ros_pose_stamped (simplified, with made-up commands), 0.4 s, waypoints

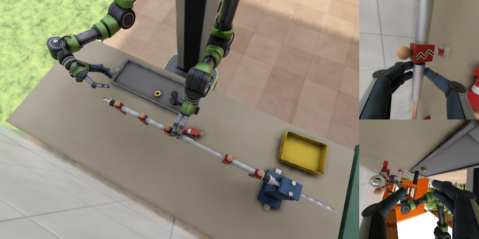R 563 -148 133, -27 83 -48, -87 -43 -26, 52, tips 0 -35 145, 12 34 147, -12 34 147. L 645 250 131, 88 0 -47, -47 0 -88, 17, tips 0 16 144, 12 -18 146, -12 -18 146. Base. Camera 838 361 889, -31 -16 -94, -45 89 -1
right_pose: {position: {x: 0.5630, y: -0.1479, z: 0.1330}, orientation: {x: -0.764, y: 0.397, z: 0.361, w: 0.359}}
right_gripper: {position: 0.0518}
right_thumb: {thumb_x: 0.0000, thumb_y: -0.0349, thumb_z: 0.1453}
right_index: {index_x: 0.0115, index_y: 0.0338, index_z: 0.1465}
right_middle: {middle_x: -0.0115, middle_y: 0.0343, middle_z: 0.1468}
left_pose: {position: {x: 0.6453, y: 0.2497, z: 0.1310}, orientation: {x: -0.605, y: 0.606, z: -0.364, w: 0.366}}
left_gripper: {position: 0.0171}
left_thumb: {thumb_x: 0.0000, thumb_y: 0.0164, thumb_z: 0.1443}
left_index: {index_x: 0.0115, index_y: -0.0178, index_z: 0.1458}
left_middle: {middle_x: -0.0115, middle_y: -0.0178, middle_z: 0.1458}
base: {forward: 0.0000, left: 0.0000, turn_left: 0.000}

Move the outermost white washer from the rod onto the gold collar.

right_pose: {position: {x: 0.6375, y: -0.1464, z: 0.1289}, orientation: {x: -0.542, y: 0.490, z: 0.482, w: 0.483}}
right_thumb: {thumb_x: 0.0000, thumb_y: -0.0357, thumb_z: 0.1451}
right_index: {index_x: 0.0115, index_y: 0.0345, index_z: 0.1464}
right_middle: {middle_x: -0.0115, middle_y: 0.0345, middle_z: 0.1469}
left_pose: {position: {x: 0.6452, y: 0.2508, z: 0.1308}, orientation: {x: -0.605, y: 0.606, z: -0.364, w: 0.366}}
left_gripper: {position: 0.0026}
left_thumb: {thumb_x: 0.0000, thumb_y: 0.0053, thumb_z: 0.1403}
left_index: {index_x: 0.0115, index_y: -0.0068, index_z: 0.1419}
left_middle: {middle_x: -0.0115, middle_y: -0.0068, middle_z: 0.1418}
base: {forward: -0.0001, left: -0.0002, turn_left: -0.001}
